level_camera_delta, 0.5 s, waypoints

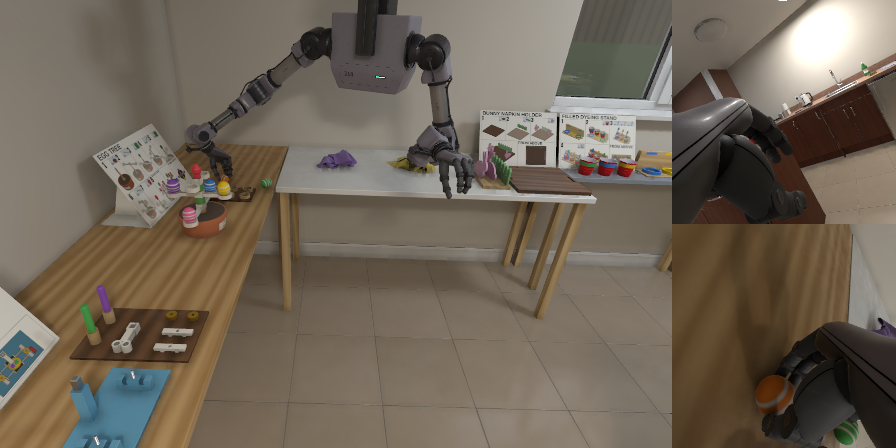R -487 704 1682, 27 88 -39, 46 24 86, 37, tips 15 20 124, 23 72 125, 5 71 125, -11 40 60, -27 38 55. L 347 438 1005, 7 77 -63, -32 62 72, 41, tips 15 -19 124, 23 -75 126, 5 -74 125, -11 -40 66, -27 -38 59. Base. Camera 733, 2 48 88, 100 -4 0

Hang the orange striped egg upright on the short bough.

R498487500500500500485t501515497i499493499m500492498r500501497l500501497 L500500500500500500501t500500500i500499500m500499500r500500500l500500500 B500500500
